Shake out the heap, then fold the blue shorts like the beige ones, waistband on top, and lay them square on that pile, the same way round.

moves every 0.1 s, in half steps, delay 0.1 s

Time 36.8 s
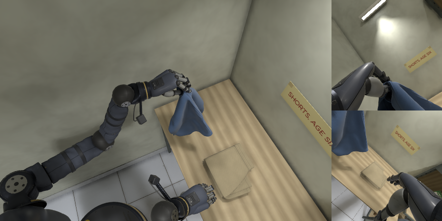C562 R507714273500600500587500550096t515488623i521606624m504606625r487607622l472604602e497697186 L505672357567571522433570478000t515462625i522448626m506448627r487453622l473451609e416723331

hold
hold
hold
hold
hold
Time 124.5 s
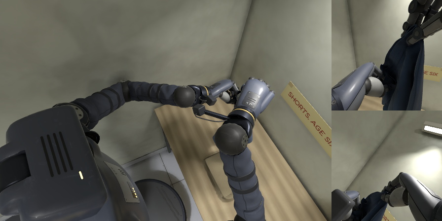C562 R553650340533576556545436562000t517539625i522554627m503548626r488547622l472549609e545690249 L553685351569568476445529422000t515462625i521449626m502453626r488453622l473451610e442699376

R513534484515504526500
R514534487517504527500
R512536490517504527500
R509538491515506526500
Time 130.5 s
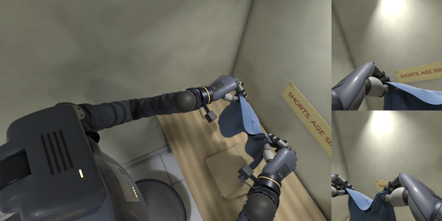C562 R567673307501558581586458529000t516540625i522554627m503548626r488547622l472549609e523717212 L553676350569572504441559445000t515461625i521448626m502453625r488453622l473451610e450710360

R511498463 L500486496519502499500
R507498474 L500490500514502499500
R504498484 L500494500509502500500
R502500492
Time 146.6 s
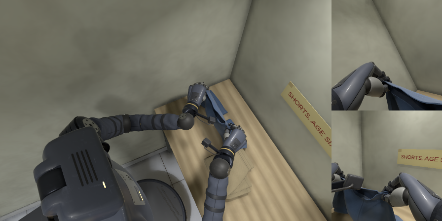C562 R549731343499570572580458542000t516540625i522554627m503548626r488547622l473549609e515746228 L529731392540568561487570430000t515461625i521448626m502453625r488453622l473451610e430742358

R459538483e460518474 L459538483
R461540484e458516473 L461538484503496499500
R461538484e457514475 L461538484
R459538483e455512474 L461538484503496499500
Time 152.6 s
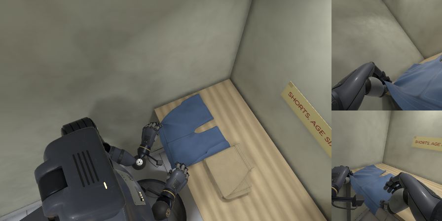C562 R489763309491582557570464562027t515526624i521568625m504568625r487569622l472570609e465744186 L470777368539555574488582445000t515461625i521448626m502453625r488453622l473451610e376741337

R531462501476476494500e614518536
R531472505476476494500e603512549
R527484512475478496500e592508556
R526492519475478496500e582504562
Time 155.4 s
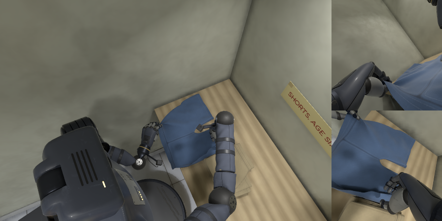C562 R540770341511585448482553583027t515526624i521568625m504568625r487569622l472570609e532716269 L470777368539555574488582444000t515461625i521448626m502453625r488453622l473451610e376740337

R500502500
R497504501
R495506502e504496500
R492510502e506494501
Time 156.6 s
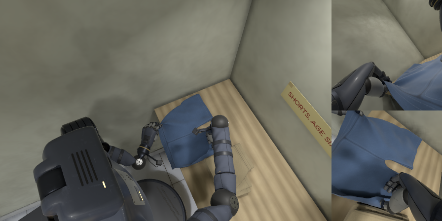C562 R536777340511585448482553583027t515526624i521568625m504568625r487569622l472570609e533716267 L470777368539555574488582444000t515461625i521448626m502453625r488453622l473451610e376740337

R503504481
R505502482
R506500485
R504500488
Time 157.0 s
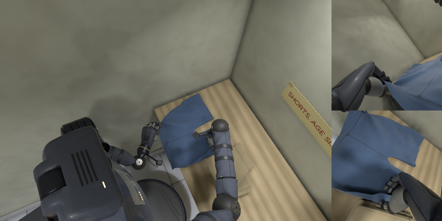C562 R536778336511585449482553583027t515526624i521568625m504568625r487569622l472570609e535718263 L470777368539555574488582444000t515461625i521448626m502453625r488453622l473451610e376740337

R505500491
R503500495
hold
hold
R499500497499498497500t500503500i500496500m500495500r500494500l500495500
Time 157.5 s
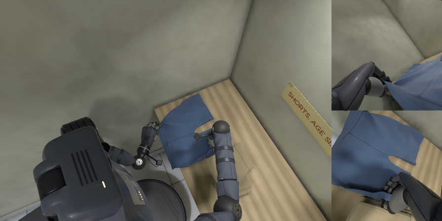C562 R537778335511585448482553583026t515527624i521568625m504568625r487569622l472570609e536718261 L470777368539555574488582444000t515461625i521448626m502453625r488453622l473451610e376740337

R499498497
Rt500503500i500496500m500495500r500494500l500495500
Rt500503500i500496500m500495500r500494499l500495500
Rt500503500i500496500m500495500r500494500l500495500
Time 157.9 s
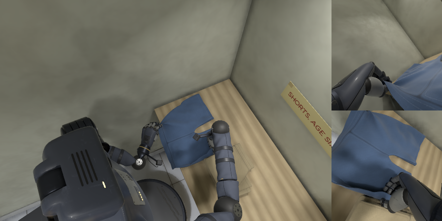C562 R537777334512585448482553583019t515530624i521564625m504563625r487563622l472565609e536718261 L470777368539555574488582444000t515461625i521448626m502453625r488453622l473451610e376740337

Ri500496500m500495500r500494500l500495500
Rt500503500i500496500m500495500r500495500l500495500
Rt499503500i500496500m500495500r500494500l500495500
Rt499504500i500496500m500495500r500494500l500495500
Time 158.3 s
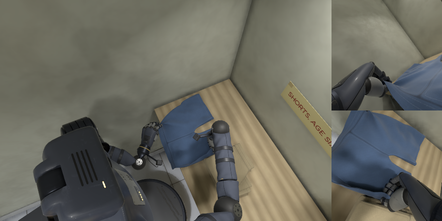C562 R537777334512585448482553583010t516533624i521559625m504557625r487556622l472559609e536718261 L470777368539555574488582444000t515461625i521448626m502453625r488453622l473451610e376740337

Rt500504500i500496500m500495500r500494500l500495500
Rt500504500i500495500m500494500r500494499l500495500
Rt500504500i500495500m500494500l500495500
Rt500504500i500495500l500495500
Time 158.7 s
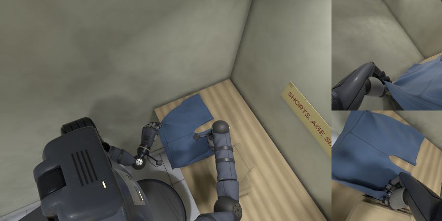C562 R537777334512585448482553583000t515537624i521554625m504550626r487548622l472553609e536718261 L470777368539555574488582444000t515461625i521448626m502453625r488453622l473451610e376740337

Rt500505500i500495499
Rt500507500i500494499
Rt500508500
Rt502516494i499492497m501494497
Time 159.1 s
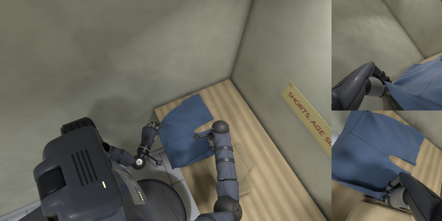C562 R537777335512585448482553583000t515538626i521552626m504549627r487547621l472549609e536718261 L470777368539555574488582444000t515461625i521448626m502453625r488453622l473451610e376740337

Rt503529487i498484493m501491495
Rt505539479i497478490m502488493
hold
Rt505537480
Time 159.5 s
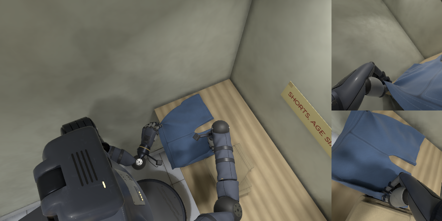C562 R537777335512585448482553583000t514540625i521551626m502548626r487547621l472549609e536718261 L470777368539555574488582444000t515461625i521448626m502453625r488453622l473451610e376740337

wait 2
R501496498502500501500
R501492498506500501500
R500486496512502502500
R502482492518504505500
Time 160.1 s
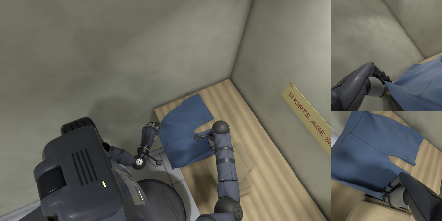C562 R537777335512586450482551584000t514540625i522550626m502548626r487547621l472549609e536719260 L470777368539555574488582444000t515461625i521448626m502453625r488453622l473451610e376740337

R503480490520504506500
R505480491522502505500
R504482488524502506500
R505482487525504504500
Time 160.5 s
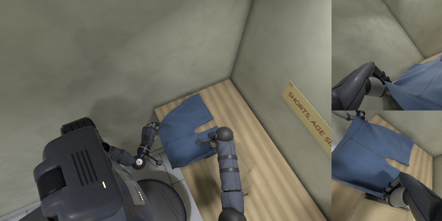C562 R537773333508592463482538591000t514541625i522550626m502548626r487547621l472549609e539721251 L470777368539555574488582444000t515461625i521448626m502453625r488453622l473451610e376740337

R506484485525504504500
R506486485525502504500
R507488483524502506500
R505492482524504506500
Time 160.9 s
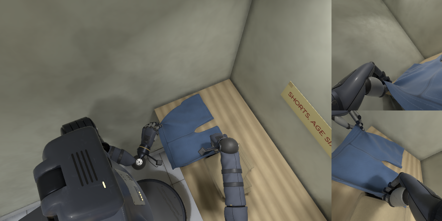C562 R538769331504598483483518597000t514541625i522550626m502548626r487547621l472549609e541725236 L470777368539555574488582444000t515461625i521448626m502453625r488453622l473451610e376740337

R506494480525504504500
R507496479525502504500
R509500480525502504500
R509502480525504504500
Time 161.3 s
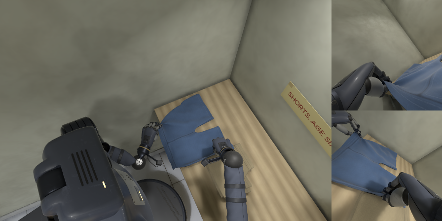C562 R539768328501600498485502599000t514541625i522550626m502548626r487547621l472549609e540727226 L470777368539555574488582444000t515461625i521448626m502453625r488453622l473451610e376740337

R507506479523504503500
R508506481519502503500
R505506487514502503500
R503504490510502503500
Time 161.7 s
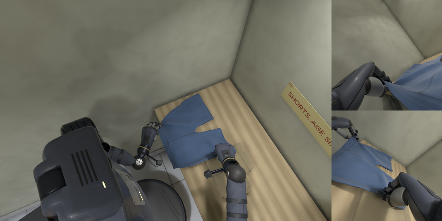C562 R541769324498599515487485598000t514541625i522550626m502548626r487547621l472549609e537730215 L470777368539555574488582444000t515461625i521448626m502453625r488453622l473451610e376740337

R503504495506500501500
hold
hold
hold
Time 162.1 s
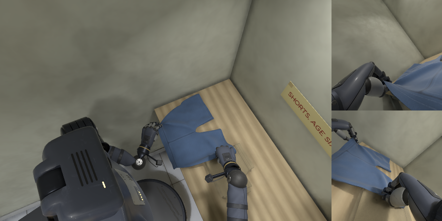C562 R541769323497598520488479597000t514541625i522550626m502548626r487547621l472549609e536730212 L470777368539555574488582444000t515461625i521448626m502453625r488453622l473451610e376740337

L503488495
L505472487
L509458475
L513450464
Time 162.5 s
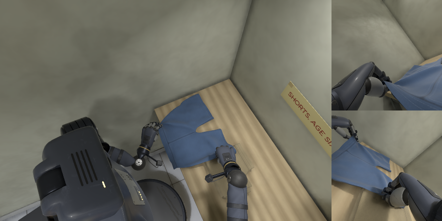C562 R541769323497598520488480597000t514541625i522550626m502548626r487547621l472549609e536730212 L470773366539555574488582444000t515461625i521448626m502453625r488453622l473451610e375740337

L520448450
L525452436
L529460425
L531468421502502501500
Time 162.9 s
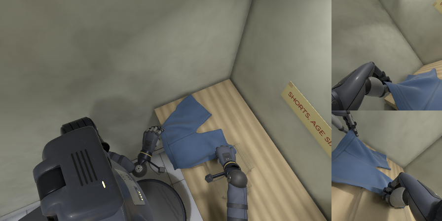C562 R541769323497598520488480597000t514541625i522550626m502548626r487547621l472549609e536730212 L475763354538555574488582444000t515461625i521448626m502453625r488453622l473451610e377742331

L529480434505506507500
L523494449509510514500
L518506458513514518500
L515510460514518521500
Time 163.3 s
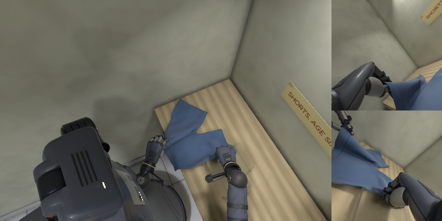C562 R541769323497598520488480597000t514541625i522550626m502548626r487547621l472549609e536730212 L480759341538555574480583449000t515461625i521448626m502453625r488453622l473451610e381746322

L513514466515518524500
L513516468515518524500
L511516472515518524500
L510516473515518524500
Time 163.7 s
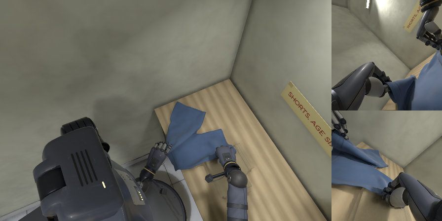C562 R541769323497598520488480597000t514541625i522550626m502548626r487547621l472549609e536730212 L483762334539553575460583462000t515461625i521448626m502453625r488453622l473451610e381746322

L510516478515516524500
L508516481515516524500
L506514485515518524500
L504512488513516523500
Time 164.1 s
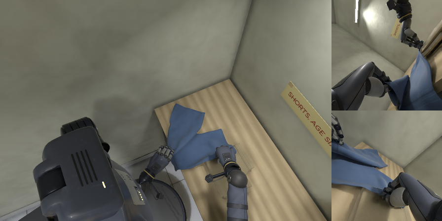C562 R541769323497598520488480597000t514541625i522550626m502548626r487547621l472549609e536730212 L485766329538551577441578477000t516461625i521448626m502453625r488453622l473451610e381746323

L503508495509510514500
L501502498
hold
hold
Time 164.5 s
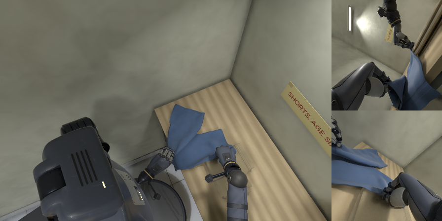C562 R541769323497598520488480597000t514541625i522550626m502548626r487547621l472549609e536730212 L485767328539551577434574485000t516461625i521448626m502453625r488453622l473451610e380745326

hold
Rt505529485i498485493m503494495r500504501l499504501
Rt502506496i499502499m501508499r500511501l498514501
Rt501484500i500518500m501520500r498525502l499522501
Rt503478501i503521500m501519500r499522500l501522500
Rt502476500i502521499m501515499r501515499l502513499
